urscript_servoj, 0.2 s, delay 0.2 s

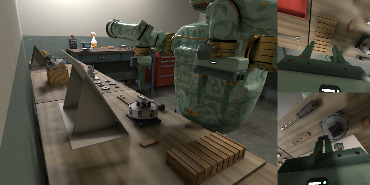R joints 118 35 -94 130 -109 103 -101, 371 -106 140, 0 1 -100, 29 96 1, 9. L joints 119 64 -89 132 147 -120 -70, 385 254 178, 1 0 -100, 0 -100 0, 60. Torso joints 235. Base. Camera 764 516 342, -50 -81 -31, -86 52 2
servoj([2.0605, 0.6086, -1.6415, 2.2646, -1.9102, 1.7994, -1.7648]) # right
rq_move(234) # right
servoj([2.0853, 1.1189, -1.5449, 2.2971, 2.5694, -2.0951, -1.2279]) # left
rq_move(116) # left
set_torso([0.235])
set_base([0.000, 0.000, 0.0000])

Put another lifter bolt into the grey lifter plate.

servoj([2.0381, 0.4913, -1.6737, 2.2119, -1.9260, 1.7348, -1.9799]) # right
rq_move(255) # right
servoj([2.0840, 1.1218, -1.5437, 2.2973, 2.5687, -2.0940, -1.2310]) # left
